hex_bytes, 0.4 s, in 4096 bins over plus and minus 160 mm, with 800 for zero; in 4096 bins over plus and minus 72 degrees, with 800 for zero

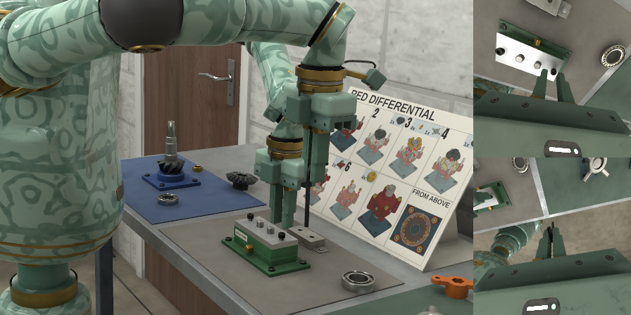R 120 291 959, 0 100 1, 51 0 -86, 5. L 96 449 1185, 0 100 1, 64 1 -77, 19. Base. Camera 540, 1 27 96, 100 -3 0

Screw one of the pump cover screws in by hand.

800800800800800800FF27FD8187F77FE7FC788D33800800800
